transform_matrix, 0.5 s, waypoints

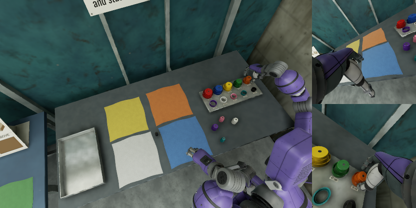R 637 -411 55, 0 0 -100, 93 -37 0, 47, tips 15 16 124, 24 77 125, 7 78 126, -10 40 66. L 451 236 176, 0 0 -100, -100 0 0, 96, tips 15 12 123, 21 -106 124, 4 -106 125, -13 -107 122. Base. Camera 440 429 989, 41 -23 -88, -61 -79 -8
right matrix: 0.371 0.929 -0.003 0.637 0.929 -0.371 -0.002 -0.411 -0.003 -0.002 -1.000 0.055; gripper: 0.047; thumb: 0.015 0.016 0.124; index: 0.024 0.077 0.125; middle: 0.007 0.078 0.126; ring: -0.010 0.040 0.066
left matrix: -0.001 -1.000 0.001 0.451 -1.000 0.001 -0.001 0.236 0.001 -0.001 -1.000 0.176; gripper: 0.096; thumb: 0.015 0.012 0.123; index: 0.021 -0.106 0.124; middle: 0.004 -0.106 0.125; ring: -0.013 -0.107 0.122
base: 0.000 0.000 0.000

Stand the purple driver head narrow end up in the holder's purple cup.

right matrix: 0.371 0.929 -0.002 0.631 0.929 -0.371 -0.002 -0.381 -0.002 -0.001 -1.000 0.093; thumb: 0.015 0.015 0.124
left matrix: -0.001 -1.000 0.002 0.451 -1.000 0.001 0.000 0.236 0.000 -0.002 -1.000 0.176
